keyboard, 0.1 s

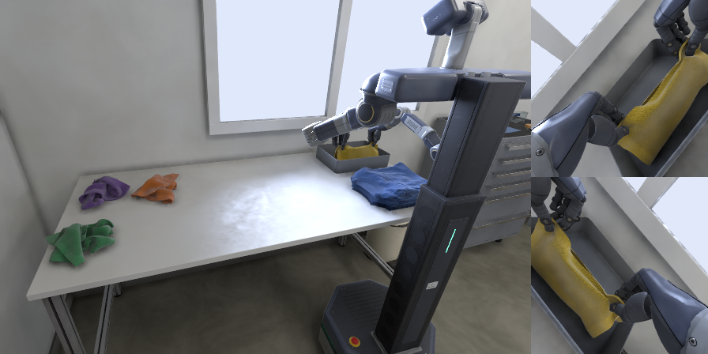R 635 574 1576, -1 100 0, -62 0 78, 0, tips 19 37 125, 22 54 127, 4 50 127, -12 47 122, -27 49 109. L 443 572 1508, 0 100 1, 1 1 -100, 2, tips 18 -36 125, 23 -54 127, 9 -53 126, -13 -47 122, -28 -49 110. Base. Camera 1491, 2 46 89, 100 -4 0

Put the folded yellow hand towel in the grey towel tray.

R> a3 f7 w7 x1 L> a2 f7 w8 x2
